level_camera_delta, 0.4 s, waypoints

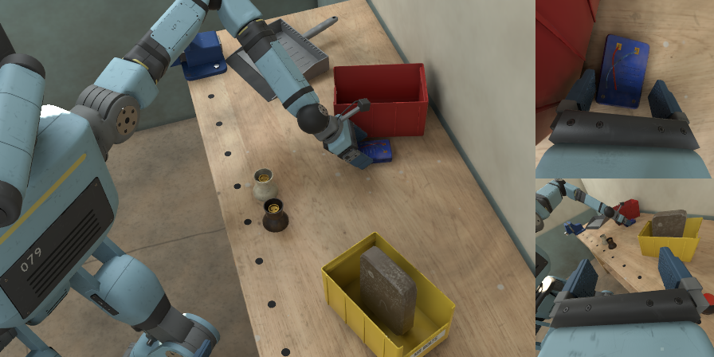R -166 1058 534, 41 7 91, 91 10 -41, 94. L 107 1292 1221, 68 74 4, 6 -1 -100, 82. Camera 2202, -8 75 66, 99 10 0

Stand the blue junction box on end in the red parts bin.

R500500500 L500504500501499499460
